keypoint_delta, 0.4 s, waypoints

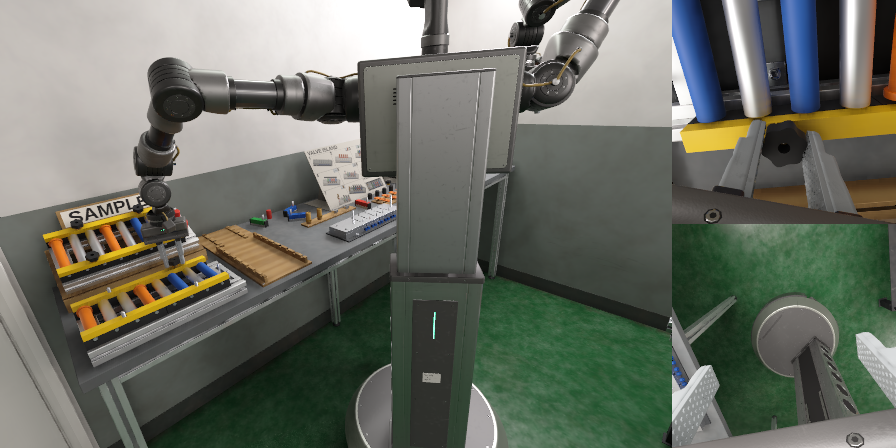R 562 103 1114, 0 100 0, 68 0 -74, 110. L -495 428 853, 0 100 0, -91 0 -41, 30. Base. Camera 525, -3 38 93, 100 7 0

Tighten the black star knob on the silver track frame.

R500500500 L499500500530500531473500469 B500500500
